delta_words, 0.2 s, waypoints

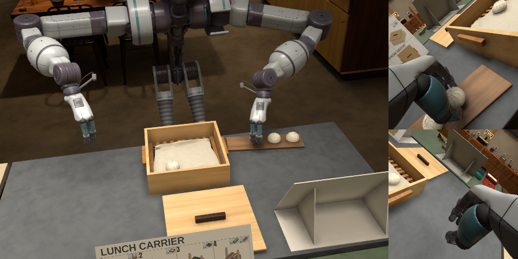R -452 921 1342, 0 100 0, 39 0 -92, 24, tips 21 35 153, 30 80 155, 6 80 154. L 227 1074 1518, 0 100 0, 18 0 98, 47, tips 22 -22 153, 30 -91 154, 6 -89 154. Base. Camera 1125, -2 56 83, 100 4 0

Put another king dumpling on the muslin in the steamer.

R right 0 open 1t500501500i500500500m500501500 L left 13 up 84 near 3 tipaway 1 close 15t500495499i500504500m500501500 B500499500
